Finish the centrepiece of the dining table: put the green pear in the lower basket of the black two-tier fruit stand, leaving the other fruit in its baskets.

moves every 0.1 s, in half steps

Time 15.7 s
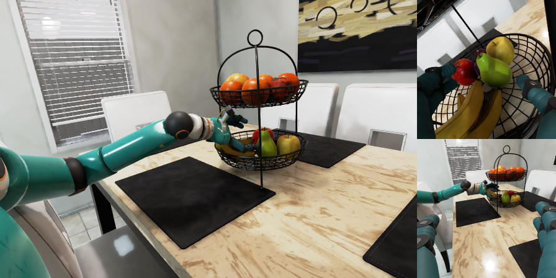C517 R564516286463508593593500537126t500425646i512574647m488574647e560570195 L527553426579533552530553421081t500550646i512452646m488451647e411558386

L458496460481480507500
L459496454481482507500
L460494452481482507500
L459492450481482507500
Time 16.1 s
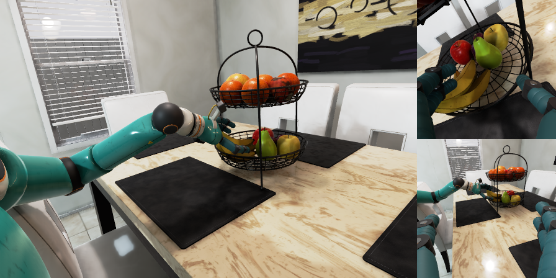C517 R564516286464508593593500537126t500425646i512574647m488574647e560570195 L519552418570543556538545419081t500550646i512452646m488451647e410558386

L461490451483484507500
L466492454486486506500e511496503
L476494468490490505500
L490498484
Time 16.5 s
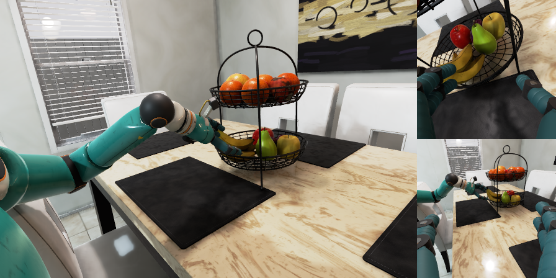C517 R564516286464508593593500537126t500425646i512574647m488574647e560570195 L511550408562552558545538419081t500550646i512452646m488451647e411557387

hold
L500500500498500499500
hold
hold
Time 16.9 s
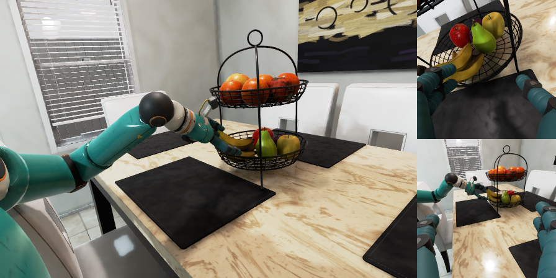C517 R564516286464508593593500537126t500425646i512574647m488574647e560570195 L511550408562553558545537419081t500550646i512452646m488451647e411557387

hold
hold
hold
hold
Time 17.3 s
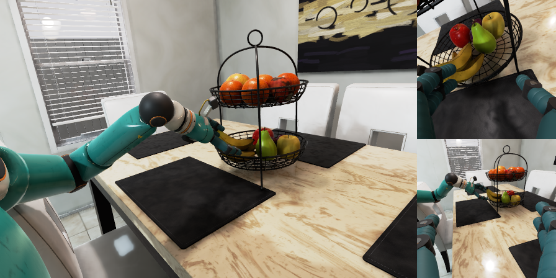C517 R564516286464508593593500537126t500425646i512574647m488574647e560570195 L511550408562552558545537419081t500550646i512452646m488451647e411557387

hold
hold
hold
hold
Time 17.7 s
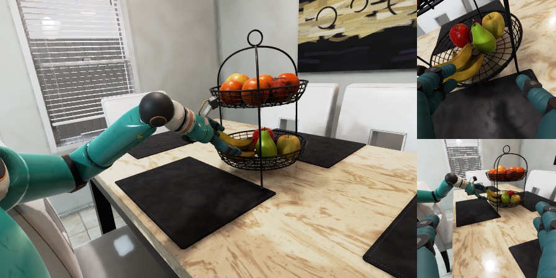C517 R564516286464508593593500537126t500425646i512574647m488574647e560570195 L511550408562552558545537419081t500550646i512452646m488451647e411557387

done
